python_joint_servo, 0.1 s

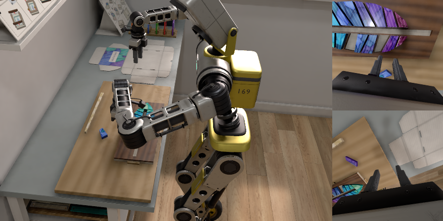R joints 102 80 -105 106 92 -87 -137, 389 -402 169, 0 0 -100, -29 -96 0, 45. L joints 71 23 -85 101 -108 91 63, 403 47 79, 1 1 -100, 24 97 1, 30. Torso joints 429. Base. Camera 180 1257 1097, 3 -80 -60, -100 -6 3
right.servo_j([1.785, 1.388, -1.825, 1.851, 1.597, -1.517, -2.392])
right.gripper.move(0.045)
left.servo_j([1.240, 0.405, -1.489, 1.755, -1.886, 1.582, 1.099])
left.gripper.move(0.030)
torso.move(0.429)
base.move(0.000, 0.000, 0.000)

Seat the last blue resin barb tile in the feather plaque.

left.servo_j([1.237, 0.342, -1.437, 1.591, -1.890, 1.601, 1.381])
left.gripper.move(0.058)
